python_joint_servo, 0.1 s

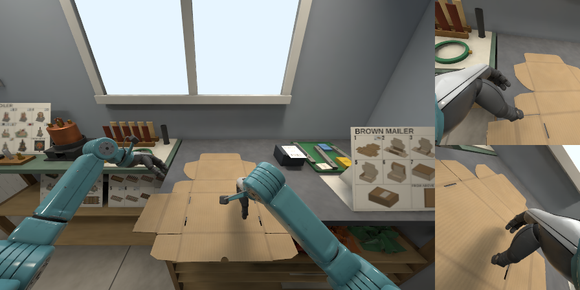R joints 57 13 -41 112 14 -108 44, 556 -85 843, 0 -1 -100, 100 1 0, 71, tips 15 4 125, 21 89 126, 4 90 125. L joints 66 30 -21 75 60 -79 48, 681 219 882, -7 -73 -68, -93 -21 31, 62, tips 15 -5 125, 21 -81 125, 4 -82 125. Torso joints 180. Base. Head 0 29. Camera 217 0 1259, 88 0 -48, 0 -100 0
right.servo_j([1.001, 0.219, -0.715, 1.956, 0.240, -1.884, 0.773])
right.gripper.move(0.071)
right.move_thumb(0.015, 0.004, 0.125)
right.move_index(0.021, 0.089, 0.126)
right.move_middle(0.004, 0.090, 0.125)
left.servo_j([1.149, 0.515, -0.363, 1.306, 1.055, -1.386, 0.841])
left.gripper.move(0.062)
left.move_thumb(0.015, -0.005, 0.125)
left.move_index(0.021, -0.081, 0.125)
left.move_middle(0.004, -0.082, 0.125)
torso.move(0.180)
base.move(0.000, 0.000, 0.000)
head.move(-0.001, 0.501)

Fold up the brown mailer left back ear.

right.servo_j([0.986, 0.226, -0.799, 1.981, 0.232, -1.870, 0.862])
right.gripper.move(0.068)
right.move_thumb(0.015, 0.006, 0.125)
right.move_index(0.021, 0.086, 0.125)
right.move_middle(0.004, 0.088, 0.125)
left.servo_j([1.171, 0.449, -0.273, 1.116, 1.146, -1.338, 0.905])
left.gripper.move(0.052)
left.move_thumb(0.015, -0.014, 0.124)
left.move_index(0.021, -0.079, 0.125)
left.move_middle(0.004, -0.079, 0.125)
torso.move(0.181)
